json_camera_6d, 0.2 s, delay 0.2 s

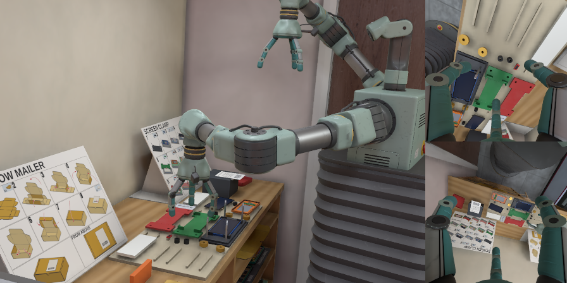R 240 -252 1618, -5 98 20, -53 14 -83, 142, tips 0 -82 147, 71 41 147, -71 41 147. L -58 189 1381, -5 98 20, -83 7 -56, 103, tips 0 63 147, 49 -28 147, -51 -29 147. Base. Camera 577, 6 -98 -20
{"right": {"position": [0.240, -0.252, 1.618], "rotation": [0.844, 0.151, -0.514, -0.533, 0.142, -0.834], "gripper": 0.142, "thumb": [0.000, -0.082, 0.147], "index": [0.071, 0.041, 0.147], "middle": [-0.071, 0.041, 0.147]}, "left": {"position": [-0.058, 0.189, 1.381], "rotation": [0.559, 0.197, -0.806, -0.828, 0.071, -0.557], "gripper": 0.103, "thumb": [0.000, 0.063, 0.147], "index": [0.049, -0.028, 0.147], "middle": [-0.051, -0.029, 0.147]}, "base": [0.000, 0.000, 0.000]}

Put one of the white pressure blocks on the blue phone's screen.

{"right": {"position": [0.240, -0.252, 1.618], "rotation": [0.844, 0.149, -0.515, -0.533, 0.142, -0.834], "gripper": 0.142, "thumb": [0.000, -0.082, 0.147], "index": [0.071, 0.041, 0.147], "middle": [-0.071, 0.041, 0.147]}, "left": {"position": [-0.149, 0.212, 1.332], "rotation": [-0.056, 0.197, -0.979, -0.997, -0.069, 0.043], "gripper": 0.089, "thumb": [0.000, 0.060, 0.147], "index": [0.044, -0.025, 0.147], "middle": [-0.042, -0.025, 0.147]}, "base": [0.000, 0.000, 0.000]}
